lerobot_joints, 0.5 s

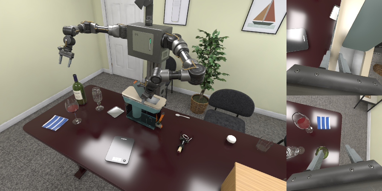R joints 99 68 -97 95 -70 -12 85, 578 -531 1190, 45 -8 -89, 43 -85 29, 70. L joints 69 52 -87 121 -65 -7 -111, 405 224 1032, -2 -37 -93, -99 -9 6, 26. Torso joints 930. Base. Camera 1141 759 1722, -66 -48 -57, -60 80 2
{"right_j1.pos": 99.4, "right_j2.pos": 68.3, "right_j3.pos": -96.7, "right_j4.pos": 95.3, "right_j5.pos": -70.0, "right_j6.pos": -12.4, "right_j7.pos": 85.0, "right_grip.pos": 64, "left_j1.pos": 68.9, "left_j2.pos": 52.1, "left_j3.pos": -86.7, "left_j4.pos": 120.7, "left_j5.pos": -65.1, "left_j6.pos": -7.4, "left_j7.pos": -110.8, "left_grip.pos": 24, "t1.pos": 930.0, "forward.pos": 0.0, "left.pos": 0.0, "turn_left.pos": 0.0}

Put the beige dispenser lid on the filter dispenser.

{"right_j1.pos": 99.5, "right_j2.pos": 68.2, "right_j3.pos": -96.6, "right_j4.pos": 95.4, "right_j5.pos": -70.1, "right_j6.pos": -12.4, "right_j7.pos": 85.1, "right_grip.pos": 64, "left_j1.pos": 68.1, "left_j2.pos": 52.8, "left_j3.pos": -86.7, "left_j4.pos": 120.1, "left_j5.pos": -64.2, "left_j6.pos": -8.3, "left_j7.pos": -112.8, "left_grip.pos": 0, "t1.pos": 930.0, "forward.pos": 0.0, "left.pos": 0.0, "turn_left.pos": 0.0}
